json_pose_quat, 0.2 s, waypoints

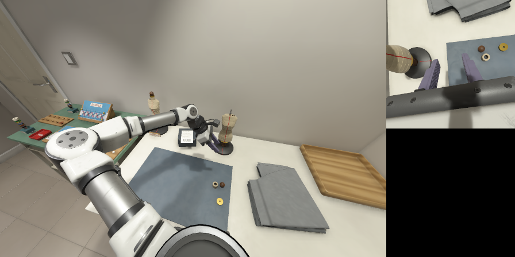R 694 -34 183, -2 -61 -79, -100 3 0, 44. Base. Head 9 40. Camera 254 13 657, 75 12 -65, 15 -99 0
{"arm": {"position": [0.694, -0.034, 0.183], "rotation": [0.233, 0.658, -0.680, 0.225], "gripper": 0.044}, "base": [0.000, 0.000, 0.000], "head": [0.155, 0.701]}

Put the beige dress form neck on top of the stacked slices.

{"arm": {"position": [0.657, -0.035, 0.146], "rotation": [0.219, 0.665, -0.681, 0.215]}}
